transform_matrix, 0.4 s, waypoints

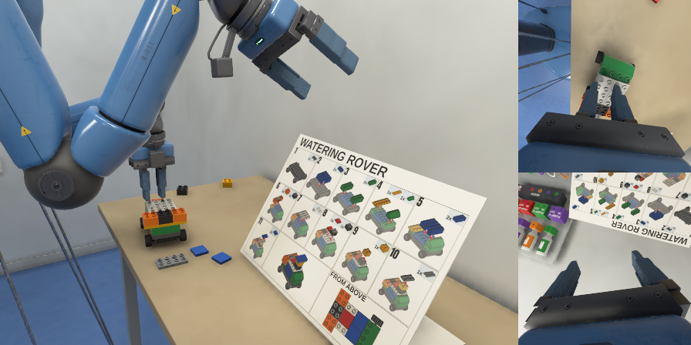R 552 -249 410, 81 -6 -58, -25 86 -44, 94. L 310 113 105, 0 0 -100, 96 27 0, 26. Base. Camera 292 -762 449, 29 90 -32, 95 -30 3
right matrix: -0.528 -0.249 0.812 0.552 -0.499 0.865 -0.059 -0.249 -0.687 -0.436 -0.581 0.410; gripper: 0.094
left matrix: -0.270 0.963 0.002 0.310 0.963 0.270 -0.004 0.113 -0.004 0.001 -1.000 0.105; gripper: 0.026
base: 0.000 0.000 0.000

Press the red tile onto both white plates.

right matrix: -0.527 -0.249 0.812 0.551 -0.499 0.865 -0.059 -0.249 -0.688 -0.436 -0.580 0.410
left matrix: -0.710 0.704 -0.001 0.314 0.704 0.710 -0.002 0.193 -0.001 -0.002 -1.000 0.109; gripper: 0.053
